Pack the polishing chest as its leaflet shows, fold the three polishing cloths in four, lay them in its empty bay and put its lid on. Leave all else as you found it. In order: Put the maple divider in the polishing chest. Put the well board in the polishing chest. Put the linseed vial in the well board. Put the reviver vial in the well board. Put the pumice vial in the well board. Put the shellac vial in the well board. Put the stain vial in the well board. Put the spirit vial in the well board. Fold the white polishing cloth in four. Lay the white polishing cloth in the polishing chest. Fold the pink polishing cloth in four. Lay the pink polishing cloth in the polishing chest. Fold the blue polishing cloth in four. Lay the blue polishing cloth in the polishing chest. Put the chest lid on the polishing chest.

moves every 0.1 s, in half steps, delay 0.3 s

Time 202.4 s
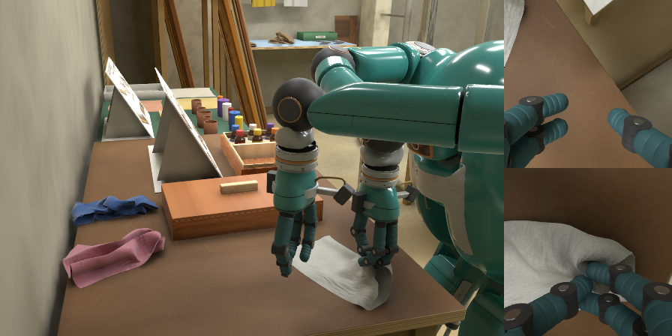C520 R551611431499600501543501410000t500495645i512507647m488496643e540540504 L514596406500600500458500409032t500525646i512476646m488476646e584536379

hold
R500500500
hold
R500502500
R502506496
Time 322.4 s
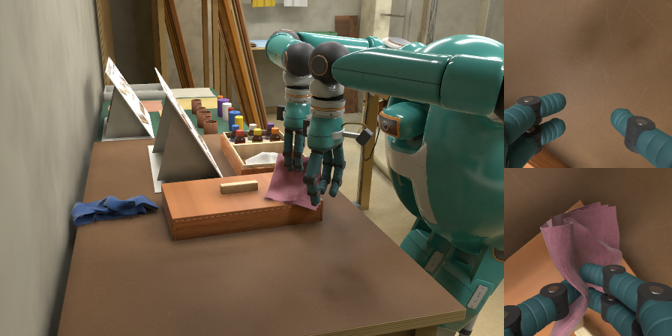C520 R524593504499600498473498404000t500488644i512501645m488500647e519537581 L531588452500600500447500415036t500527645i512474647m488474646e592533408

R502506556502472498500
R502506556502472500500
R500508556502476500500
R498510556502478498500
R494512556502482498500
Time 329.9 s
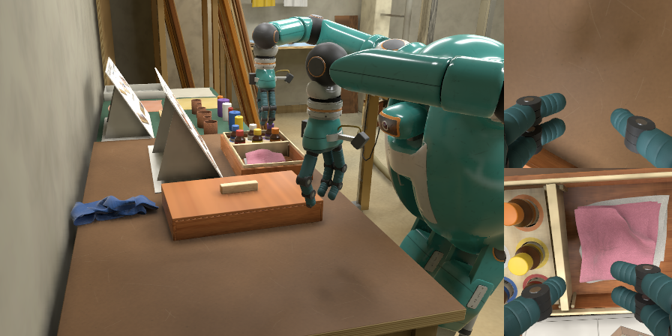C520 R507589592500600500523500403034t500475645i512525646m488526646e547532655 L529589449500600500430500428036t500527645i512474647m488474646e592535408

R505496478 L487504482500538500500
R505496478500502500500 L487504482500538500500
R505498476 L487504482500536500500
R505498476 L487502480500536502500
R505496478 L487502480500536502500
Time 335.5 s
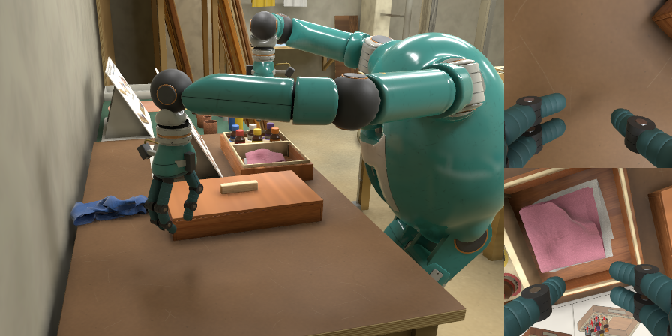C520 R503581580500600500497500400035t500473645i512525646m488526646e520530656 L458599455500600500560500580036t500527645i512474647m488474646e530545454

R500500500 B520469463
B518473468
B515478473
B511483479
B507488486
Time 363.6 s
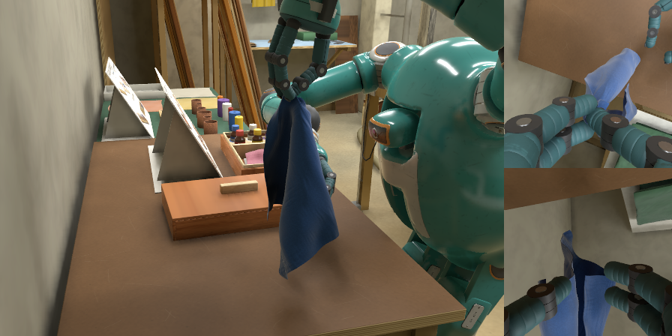C520 R523586441489534407599500488026t500478645i512521647m488521647e517581568 L512535420474596493585527545000t500507645i512499647m488498645e584516392

R503488470498510502500
R497492468498508502500
R495492466498508500500
R495492466498508500500
R497492466498506500500
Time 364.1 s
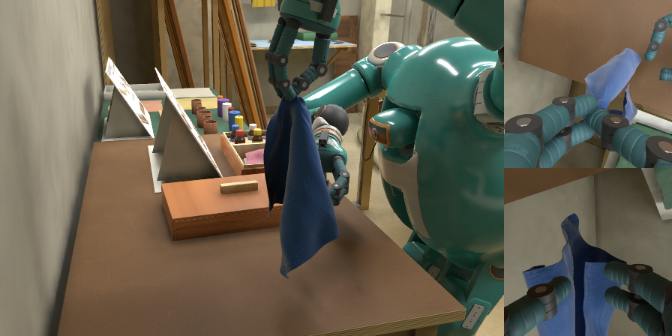C520 R525582433473530409596501472026t500478645i512521647m488521647e522586557 L512534420473596493585527545000t500507645i512499647m488498645e584516392

R497494474500506500500
R497494482
R498498490
R500500496498502500500
R500500500
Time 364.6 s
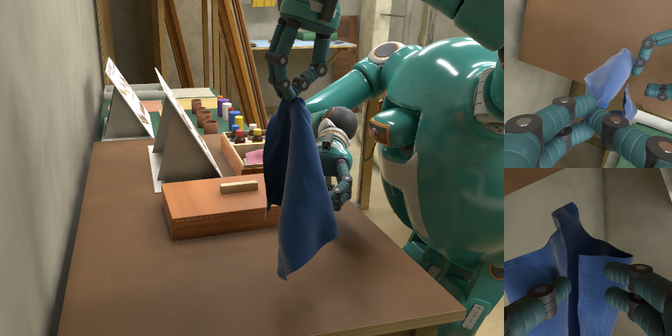C520 R524580426468530410594500467026t500478645i512521647m488521647e525585548 L512535420473596493585527545000t500507645i512499647m488498645e584516392

hold
hold
hold
hold
hold
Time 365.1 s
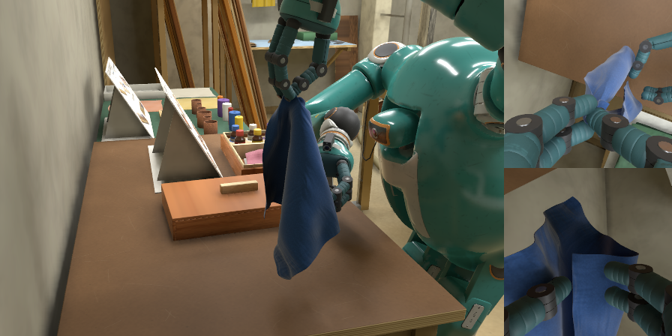C520 R523580425467529410594500466026t500478645i512521647m488521647e526586547 L512535420473596493585527545000t500507645i512499647m488498645e584516392

hold
hold
hold
hold
hold
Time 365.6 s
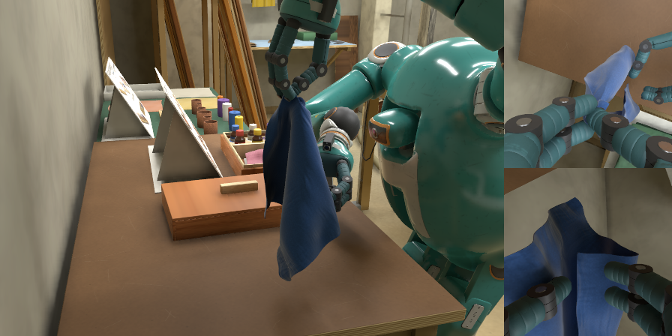C520 R523580425467529410594500466026t500478645i512521647m488521647e526586547 L512535420473596493585527545000t500507645i512499647m488498645e584516392

hold
hold
hold
hold
hold
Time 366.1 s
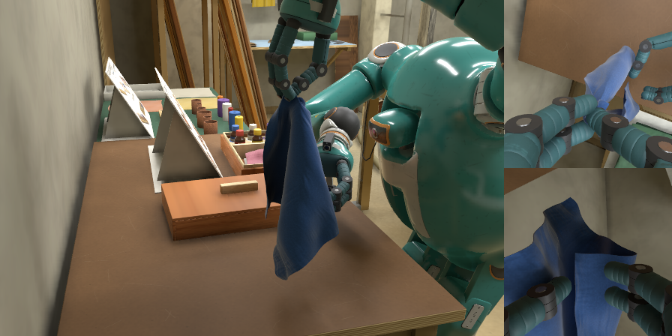C520 R523580425467529410594500466026t500478645i512521647m488521647e526586547 L512534420473596493585527545000t500507645i512499647m488498645e584516392

hold
hold
hold
R498500496500496500500
R498500492502494500500
R496500488502490500500
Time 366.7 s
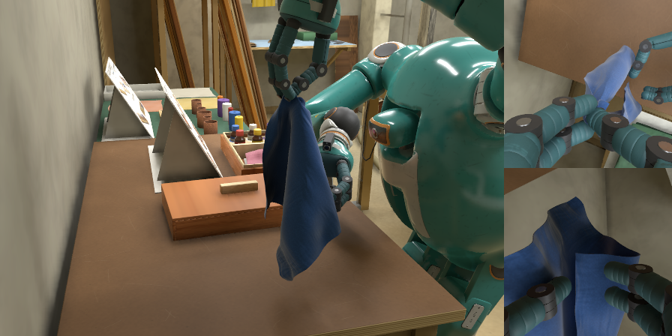C520 R523580425467529410594500466026t500478645i512521647m488521647e526586547 L512535420473596493585527545000t500507645i512499647m488498645e584516392

R494502486502488500500
R495502484502488500500
R499500484502488500500
R500502486502484498500
R500502486502482498500
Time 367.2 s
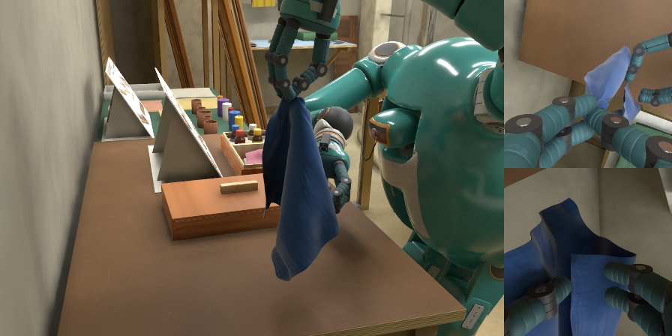C520 R523580422475530408597501474026t500478645i512521647m488521647e523581547 L512535420473596493585527545000t500507645i512499647m488498645e584516392

R504500486502482500500
R508500488502480500500
R506500490502484500500
R502500494502490500500
R502500496502494500500
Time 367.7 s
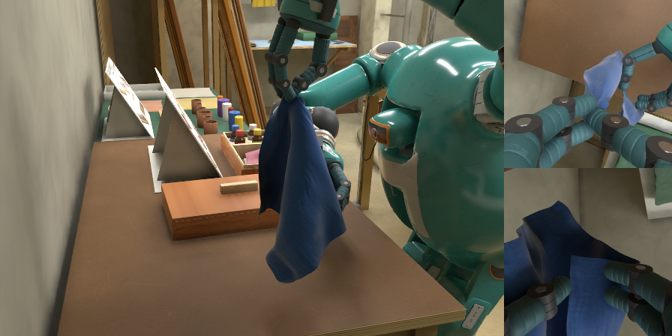C520 R524581418489532406599500488026t500478645i512521647m488521647e520573547 L512535420473596493585527545000t500507645i512499647m488498645e584516392

hold
hold
hold
hold
hold
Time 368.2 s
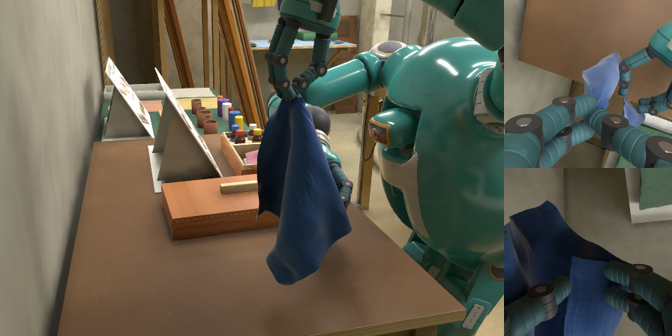C520 R525581417495533406600501495026t500478645i512521647m488521647e519569546 L512535420473596493585527545000t500507645i512499647m488498645e584516392

hold
hold
hold
hold
R500500504500498500500t500498500i500502500m500502500
R500500508t500494500i500506500m500506500
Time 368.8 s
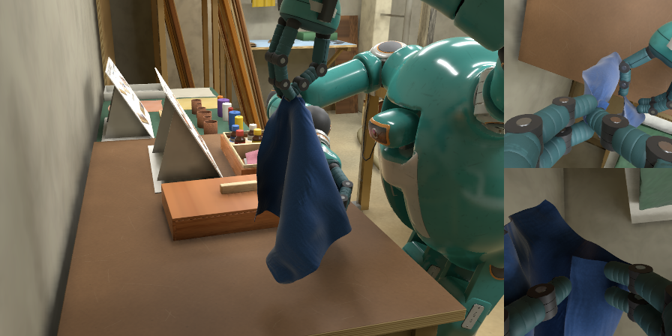C520 R525581417495533406600501495026t500478645i512521647m488521647e519568546 L512535420473596493585527545000t500507645i512499647m488498645e584516392

R498500512498496500500
R498502514498494498500
R495502516500494498500
R496500514500492500500
R496502512500490500500
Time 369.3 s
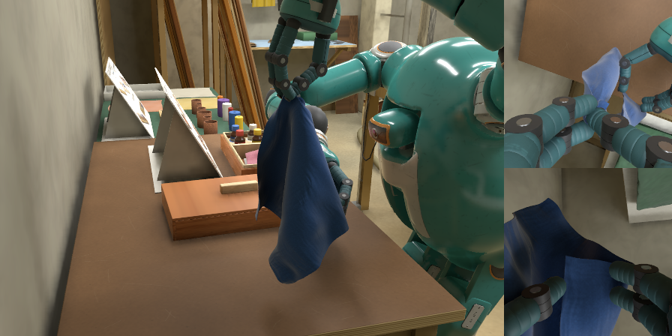C520 R524581420499532405600500499037t500472645i512527647m488527647e517568549 L512535420473596493585527545000t500507645i512499647m488498645e584516392

R490502510500488500500
R490500508500490500500
R488498506500492500500
hold
R496498500
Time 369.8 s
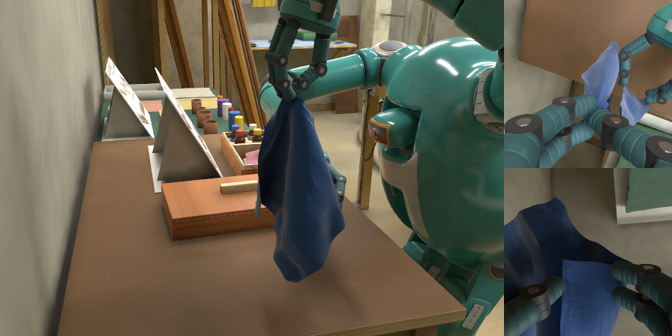C520 R522581422507532406600500508038t500472645i512527647m488527647e514558552 L512534420473596493585527545000t500507645i512499647m488498645e584516392

hold
hold
hold
hold
hold
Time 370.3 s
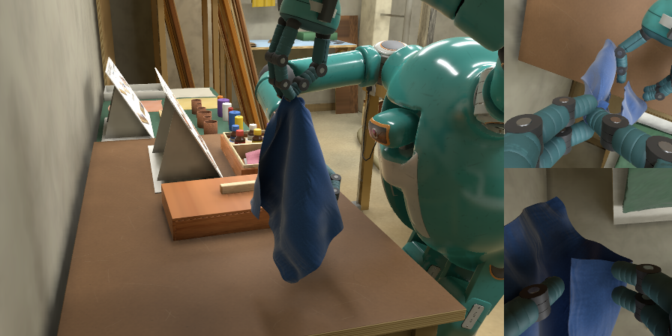C520 R522581422509532406600500509038t500472645i512527647m488527647e514554552 L512535420473596493585527545000t500507645i512499647m488498645e584516392

hold
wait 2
R500500498502498500500e500496498
R498500496502496500500e500486494
R498502494502494500500e502484490
R496500492502492500500e504490488
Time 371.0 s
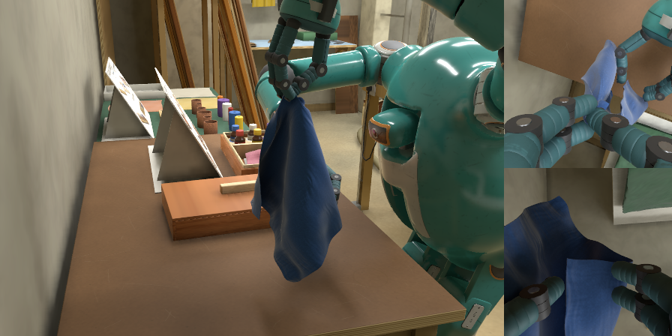C520 R522581422509533406600500510038t500472645i512527647m488527647e514554552 L512535420473596493585527545000t500507645i512499647m488498645e584516392

R496498490502490500500
R496498492502490502500
R498502496504488502500
R498500498504486500500
R500500496502484500500
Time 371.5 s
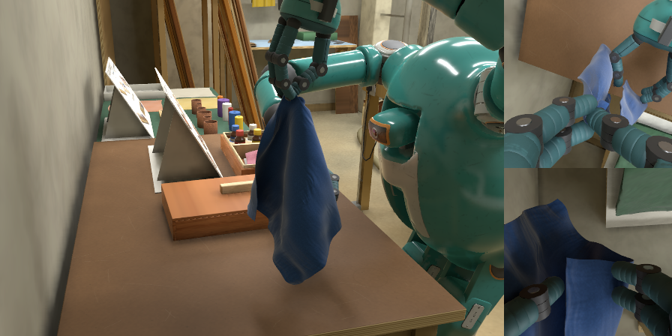C520 R521581420516534408598500517038t500472645i512527647m488527647e515556549 L512535420473596493585527545000t500507645i512499647m488498645e584516392

R500500496502484500500
R500500498502484500500
R500500498502486500500
R500500498502488500500
R500500498500490500500
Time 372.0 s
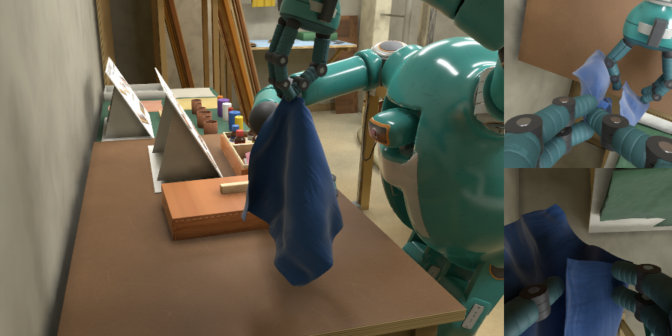C520 R521581420529537412595500531038t500472645i512527647m488527647e518564545 L512534420473596493585527545000t500507645i512499647m488498645e584516392

R500500500
hold
hold
hold
hold
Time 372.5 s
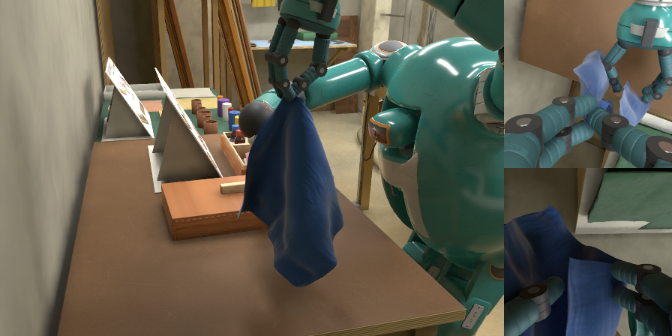C520 R522581420535537414593500538038t500472645i512527647m488527647e520565542 L512535420473596493585527545000t500507645i512499647m488498645e584516392

hold
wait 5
R502500500t500504500i500495500m500495500
R504500502
R506500502t500504500i500495500m500495500
R506500502t500504500i500495500m500495500
